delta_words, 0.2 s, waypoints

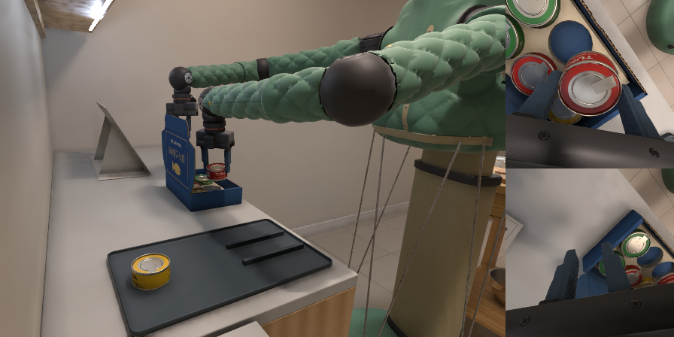R -255 183 1160, 6 99 -10, 100 -7 -6, 28. L -103 249 954, 5 99 14, 94 0 -35, 65. Base. Camera 1204, 1 25 97, 100 -5 0

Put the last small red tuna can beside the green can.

R right 0 tipaway 0 L left 21 down 8 away 39 tipaway 1 ccw 6 close 10 B500500500
